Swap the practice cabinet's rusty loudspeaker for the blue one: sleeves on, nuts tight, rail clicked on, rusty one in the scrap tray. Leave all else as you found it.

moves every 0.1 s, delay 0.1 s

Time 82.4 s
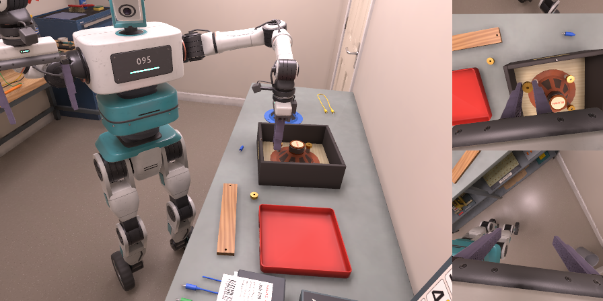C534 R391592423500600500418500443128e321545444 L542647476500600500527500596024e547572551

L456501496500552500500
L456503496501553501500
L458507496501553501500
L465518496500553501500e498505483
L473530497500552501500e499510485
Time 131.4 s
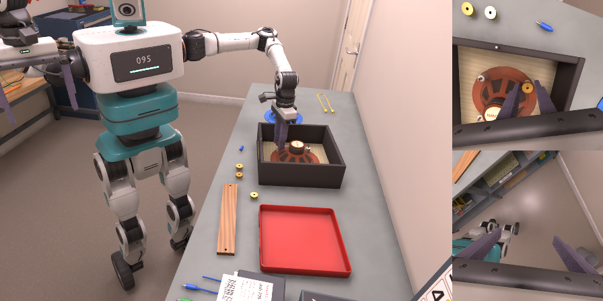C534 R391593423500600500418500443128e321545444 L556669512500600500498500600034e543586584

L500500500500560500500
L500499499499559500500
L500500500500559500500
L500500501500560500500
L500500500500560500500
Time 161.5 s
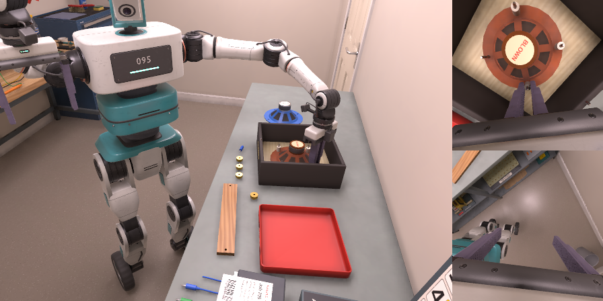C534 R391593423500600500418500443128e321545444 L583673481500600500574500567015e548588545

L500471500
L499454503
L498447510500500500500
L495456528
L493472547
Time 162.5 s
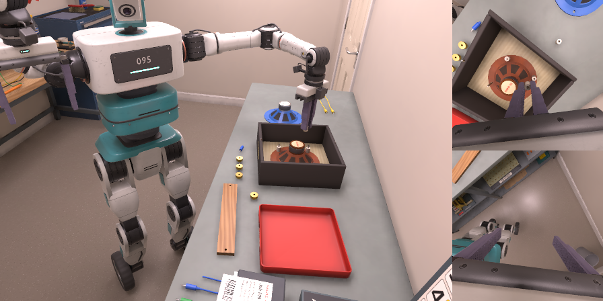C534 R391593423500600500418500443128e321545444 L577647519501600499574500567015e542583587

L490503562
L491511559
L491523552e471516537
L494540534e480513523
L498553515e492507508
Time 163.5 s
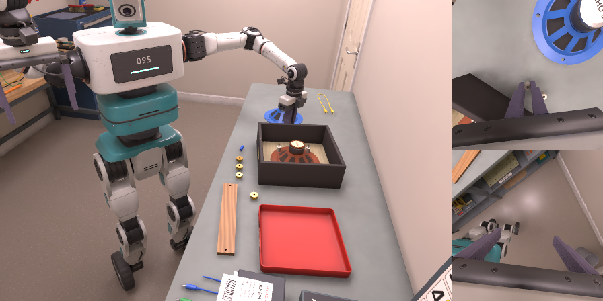C534 R391593423500600500418500443128e321545444 L571676549500600500574500567015e528590607

L500502499500500500511
hold
L500501500
hold
hold
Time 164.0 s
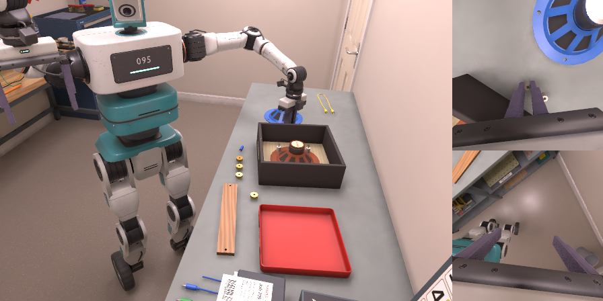C534 R391593423500600500418500443128e321545444 L572677549500600500574500567026e529590607

hold
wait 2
L500486500
L500469500500503500500
L500454499500517500500
L501446496500533500500
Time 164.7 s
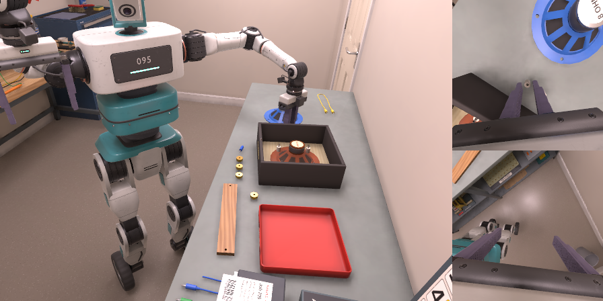C534 R391593423500600500418500443128e321545444 L572668549500600500578500563026e527590609

L506449482500545500500
L511459466501551500500
L516477452501554500500
L518492444501554500500
L519501442500553500500e526484447
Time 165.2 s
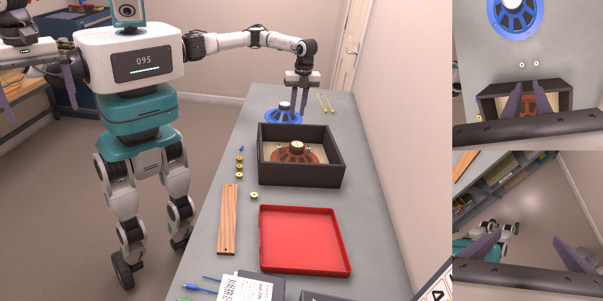C534 R391593423500600500418500443128e321545444 L578647529500600500595500469026e539585593

L518504445500549500500e521485448
L514509459499533499500e513492462
L508514475499516499500e507498476
L504510489499506500500
hold
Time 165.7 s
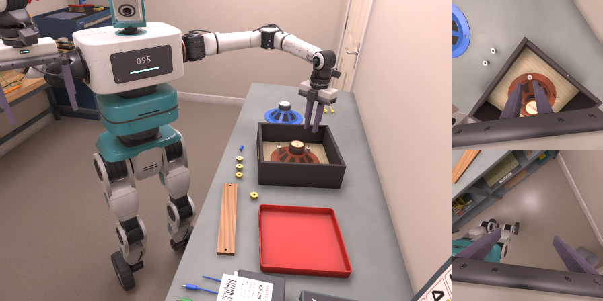C534 R391593423500600500418500443128e321545444 L584652510499600500567501426026e546581574

L501500500500500499500
hold
hold
L500511500
L500523501
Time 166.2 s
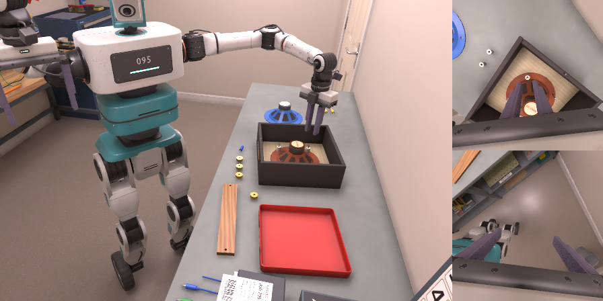C534 R391593423500600500418500443128e321545444 L585654510500600500567500426026e546581574

L500533501
L500536500
L500531500
L500522500
L500514500
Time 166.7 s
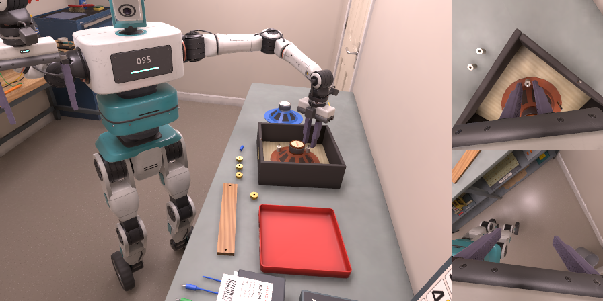C534 R391593423500600500418500443128e321545444 L585669510500600501567500426026e547585572

L500508500
L500504500
L500503500
hold
hold
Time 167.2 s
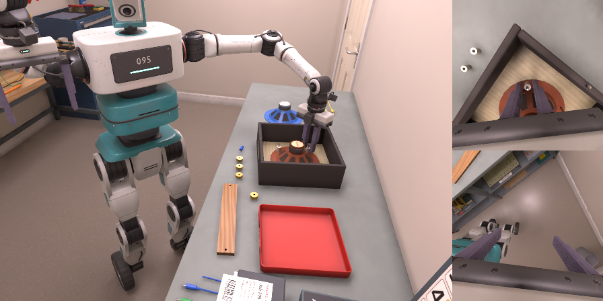C534 R391593423500600500418500443128e321545444 L585673510500600500567500426026e547586572

L500499500500500500486
L500500500
hold
hold
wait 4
L500488500
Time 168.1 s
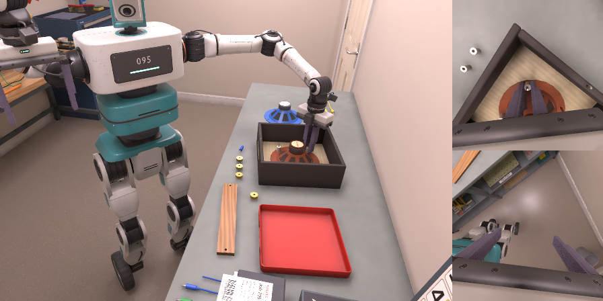C534 R391593423500600500418500443128e321545444 L585673510500600500567500426015e547586572

L500473500
L499458502
L496451506
L487456519
L478468533
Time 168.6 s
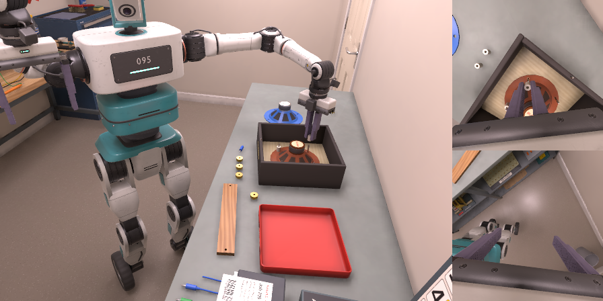C534 R391593423500600500418500443128e321545444 L582652514500600500567500425015e545582579

L473483544
L469495549500500501500
L467501550
L467504549e467518545
L471516544e467518539
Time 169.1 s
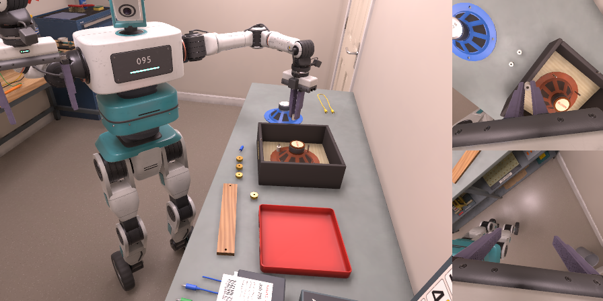C534 R391593423500600500418500443128e321545444 L566648539501600499567499426015e530589605

L476530537e469516531
L485545523e479510519
L494552509
L498547502
L499537500
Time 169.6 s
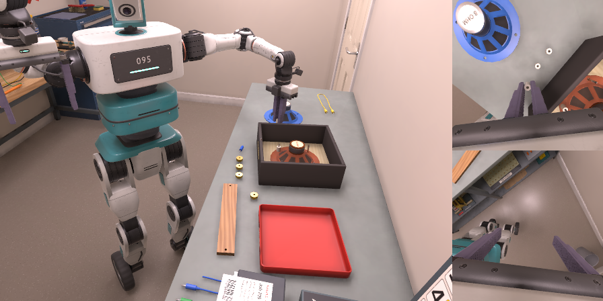C534 R391593423500600500418500443128e321545444 L559668549500600500567501426015e522593614

L500523500
L500512500
L500506500
L500503500500500500511
hold
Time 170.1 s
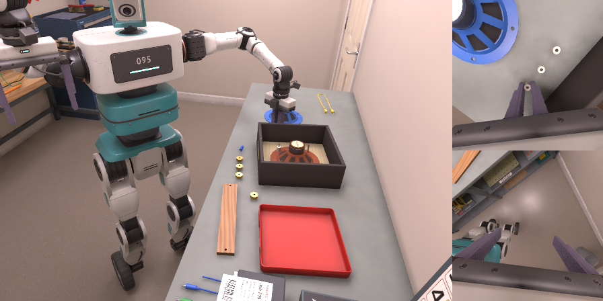C534 R391593423500600500418500443128e321545444 L558677549500600500567500426015e523592613

hold
hold
hold
hold
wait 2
L500486500
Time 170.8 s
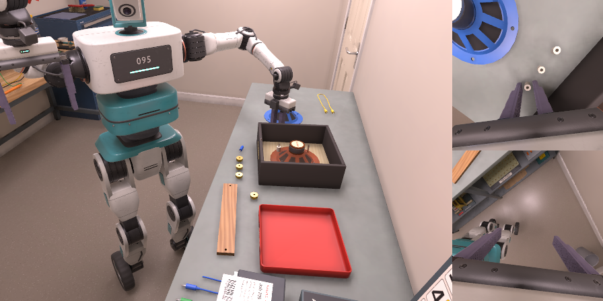C534 R391593423500600500418500443128e321545444 L558677549500600500567500426026e523592613

L500470500500503500500e495504504
L500456500500517500500e495505504
L500448497500533500500e499502501
L499449485501544500500e513496488
L497458470501551500500e524490478
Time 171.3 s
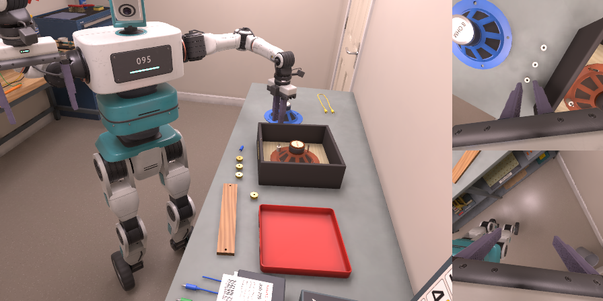C534 R391592423500600500418500443128e321545444 L558654547500600500530499405026e523593613

L496475454501554500500e531486468
L495491445501554501500
L495499442500553500500
L494504445500549500500
L496509459500533500500
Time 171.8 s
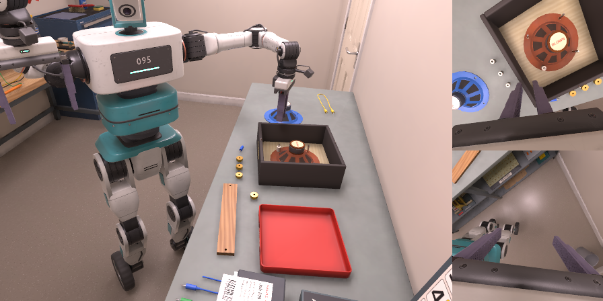C534 R391593423500600500418500443128e321545444 L557648521500600500443500418026e540584591

L498514475499516500500
L499510489499506500500
hold
L500500500
hold
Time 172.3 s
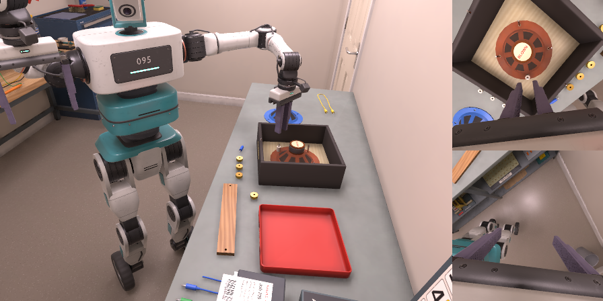C534 R391593423500600500418500443128e321545444 L556652512500600501425500434026e542583586

L500502500
L500512500
L500523500
L501531500
L500535500
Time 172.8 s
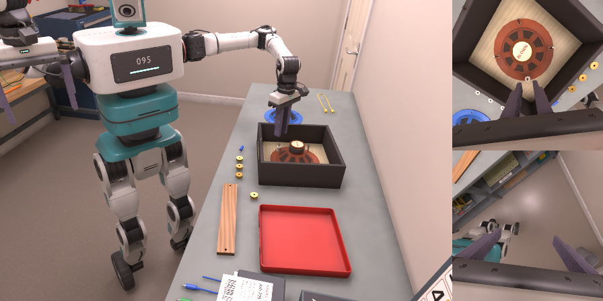C534 R391593423500600500418500443128e321545444 L556659512500600500426500433026e543585585

L500530500e500502496
L500522500e500500497
L501514500e501500498
Re500504498 L500509500e500500499
L500504500
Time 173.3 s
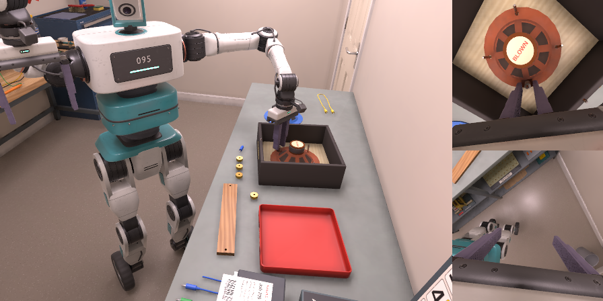C534 R391593423500600500418500443128e321545444 L556672512500600500426500433026e543585583

L500502500
hold
L500501500500500500486
hold
hold
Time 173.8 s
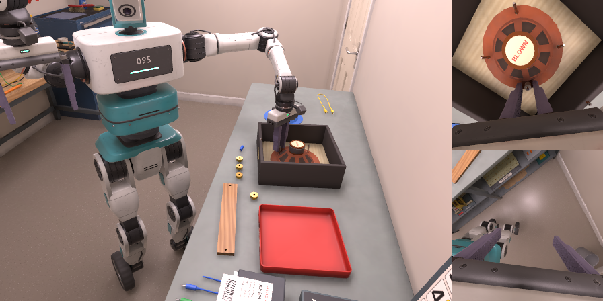C534 R391593423500600500418500443128e321546444 L556673512500600500426500433026e543585583

hold
hold
hold
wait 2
L500487500
L500471500
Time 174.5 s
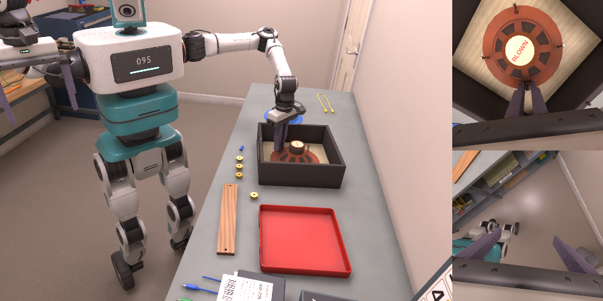C534 R391593423500600500418500443128e321545444 L556671512500600500426500433015e543585584

L499455503500499500500
L498448509500496500500
L493456526500492500500
L489471545501488501500
L486487556501485501500
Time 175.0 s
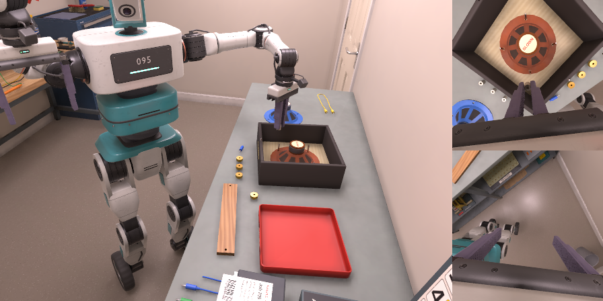C534 R391593423500600500418500443128e321545444 L553648522501600499433500425015e537586596

L485499559501484501500
L486512557501485500500e458523545
L487524550501485500500
L491541532500486501500
L496553515501488501500
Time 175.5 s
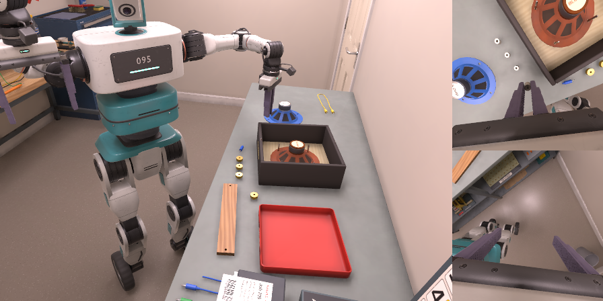C534 R391592424500600500418500443128e321545444 L546661550500600500459500409015e516595618

L500551504501492500500e498500502
L501540501
L500525500499499499500
L499514500
L500506500
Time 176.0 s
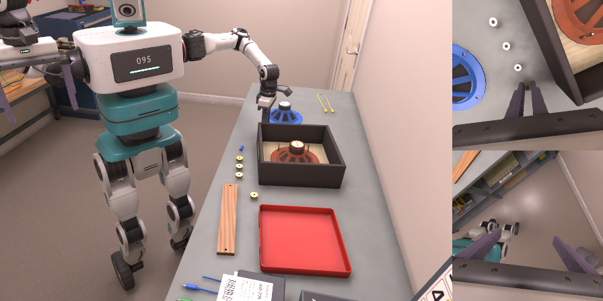C534 R391593423500600500418500443128e321545444 L546677550500600500464500407015e516594618

L500502500500500500511
hold
L500500500
hold
hold
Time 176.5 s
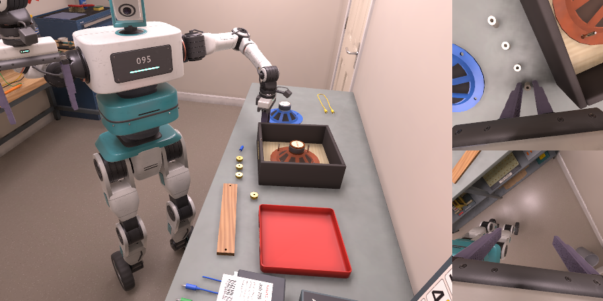C534 R391593423500600500418500443128e321545444 L546677550500600500464500407026e516594618

hold
L500488500
L500474500500500500540
L499461500500498500540e495504503
L500452498500495500533e499505500
L505449490500492501500e512501491
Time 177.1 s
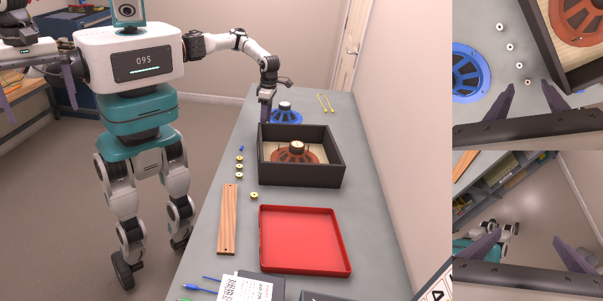C534 R391593423500600500418500443128e321545444 L546661550501600500467500406080e515595619

L509454479500490501500
L515470464501490501500
L520487453501490500500
L523496447500489500500
L523499447499489500500
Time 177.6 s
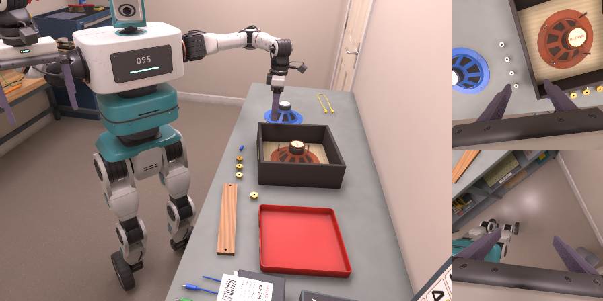C534 R391593423500600500418500443128e321545444 L556647527499600500488500401080e533588601

L523500447499489500500
L522501447500490499500
L522502449500491499500e519486449
L521503452499492499500e513487455
L516506464499494499500
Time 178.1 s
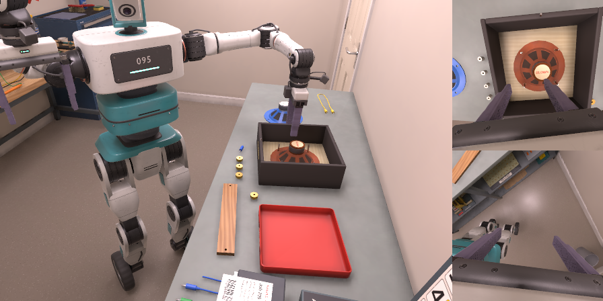C534 R391593423500600500418500443128e321545444 L567648503499600501504501400080e546579574

L511509477
L506507490
hold
L500500500
hold
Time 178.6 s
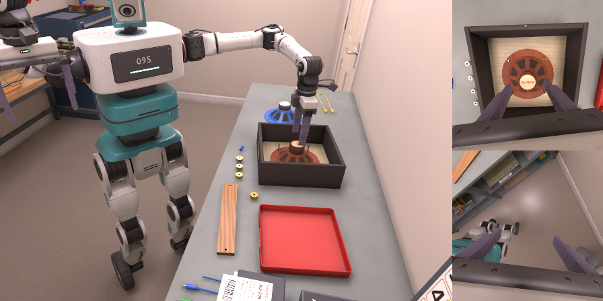C534 R391592423500600500418500443128e321545444 L569651497500600501506501400080e547579568

L500502500
L501511500
L500522501
L500525500
L500521500
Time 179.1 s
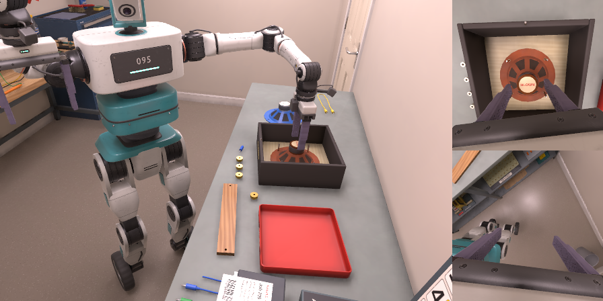C534 R391593423500600500418500443128e321545444 L569658497500600501506501400080e547581567

L500515500
L500511500
hold
hold
L500500500499500500460
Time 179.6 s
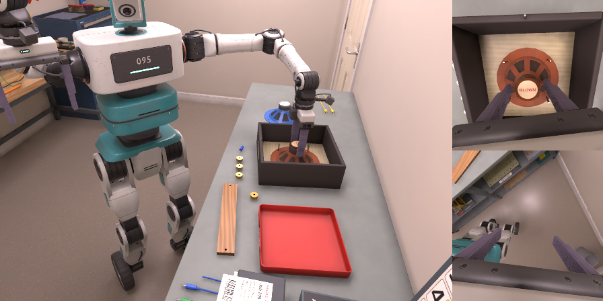C534 R391593423500600500418500443128e321545444 L569663497500600500506500400080e548583567

L500500500499500500460
L500501500500500500460
hold
L500500500500500500460
L500500500500500500490
